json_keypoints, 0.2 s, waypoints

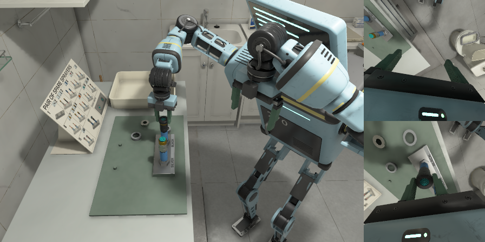R 424 -395 169, 0 0 -100, -55 84 0, 40. L 431 23 450, 0 0 -100, 0 100 0, 110. Base. Camera 955 336 912, -50 -58 -64, -75 66 0
{"right": {"points": [424.4, -395.4, 289.1, 440.7, -420.7, 169.0, 407.5, -370.2, 169.1]}, "left": {"points": [431.0, 23.0, 570.1, 431.1, 88.1, 450.2, 431.0, -41.9, 450.1]}, "base": [0.0, 0.0, 0.000]}

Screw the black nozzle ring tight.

{"right": {"points": [425.0, -395.9, 289.4, 427.3, -422.8, 169.4, 422.2, -368.8, 169.5]}, "left": {"points": [431.0, 23.0, 569.7, 431.1, 88.0, 449.7, 431.0, -42.0, 449.7]}, "base": [-0.2, -0.1, 0.000]}
